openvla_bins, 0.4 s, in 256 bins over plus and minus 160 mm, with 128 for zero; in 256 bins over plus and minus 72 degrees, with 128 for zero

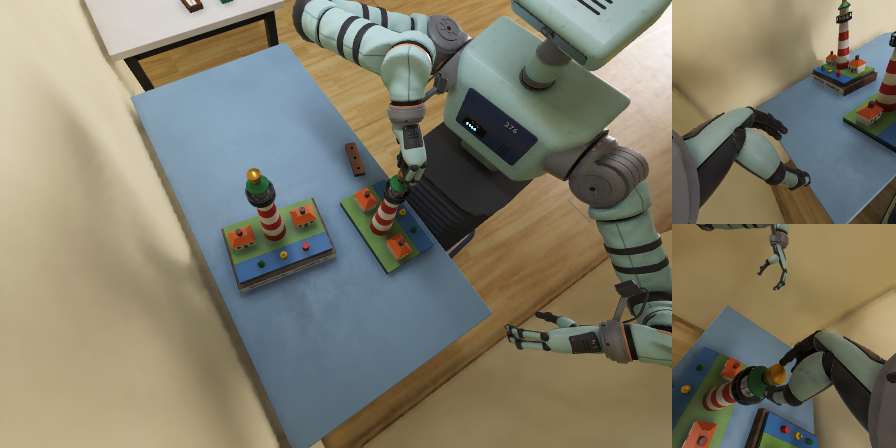R 139 -102 612, -5 39 92, 22 90 -37, 21, tips 12 16 104, 13 63 105, 5 36 62. L 371 193 588, -22 -2 98, 92 -35 20, 59, tips 12 -4 104, 18 -76 105, 4 -75 105. Base. Camera 819, 5 -39 -92

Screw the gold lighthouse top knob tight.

128 128 128 131 103 68 34 129 134 129 128 121 128 128 128 128 128 128 128 128 128 128 189 128 128 128 128 128 128 128 128 128 128 128 128
